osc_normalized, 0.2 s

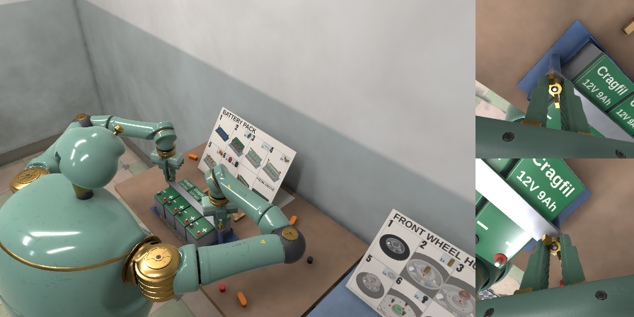R 432 -170 901, 0 0 -100, 68 -73 0, 14. L 514 128 902, 0 0 -100, 25 -97 0, 14. Base. Camera -186 -624 1800, 66 42 -62, 55 -84 2

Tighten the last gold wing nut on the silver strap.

[0.003, 0.001, 0.000, -0.007, 0.004, -0.651, 1.00, 0.000, 0.000, 0.000, 0.000, 0.001, -0.654, 1.00, 0.000, 0.000, 0.000]
